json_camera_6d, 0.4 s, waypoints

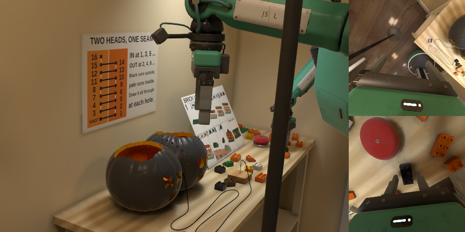R 493 126 1913, -5 97 24, 85 -9 52, 49. L 55 -10 823, -5 97 24, -1 -24 97, 110. Base. Camera 1345, 5 -97 -24
{"right": {"position": [0.493, 0.126, 1.913], "rotation": [-0.527, -0.231, 0.818, 0.848, -0.089, 0.522], "gripper": 0.049}, "left": {"position": [0.055, -0.010, 0.823], "rotation": [-0.999, -0.043, -0.019, -0.009, -0.238, 0.971], "gripper": 0.110}, "base": [0.000, 0.000, 0.000]}

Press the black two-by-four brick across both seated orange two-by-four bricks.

{"right": {"position": [0.492, 0.142, 1.917], "rotation": [-0.527, -0.231, 0.818, 0.848, -0.089, 0.522], "gripper": 0.049}, "left": {"position": [0.055, -0.011, 0.823], "rotation": [-0.999, -0.044, -0.020, -0.009, -0.238, 0.971], "gripper": 0.110}, "base": [0.000, 0.000, 0.001]}
